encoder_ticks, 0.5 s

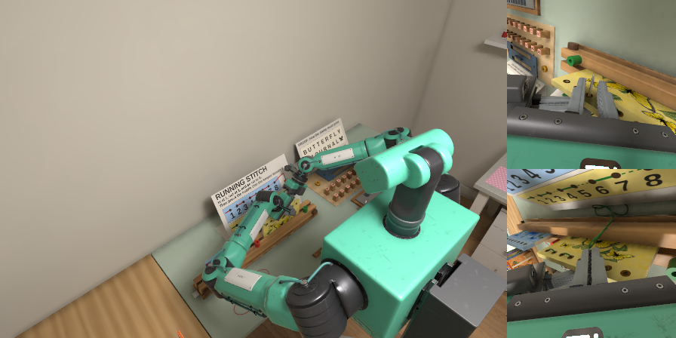R joints 71 45 -97 87 -66 47 -156, 607 -166 140, -1 61 -79, 0 -79 -61, 3. L joints 55 10 -76 80 72 -55 -120, 568 -159 140, 0 -62 -79, -1 79 -62, 18. Torso joints 787. Base. Camera -137 555 1279, 60 -45 -66, -63 -77 -5
2853,2565,940,3037,1295,2578,273,3,2668,2163,1181,2958,2871,1419,688,18,787,0,0,2048

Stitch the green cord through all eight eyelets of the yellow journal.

2853,2565,940,3037,1295,2578,273,0,2669,2163,1181,2957,2872,1418,688,0,787,0,0,2048
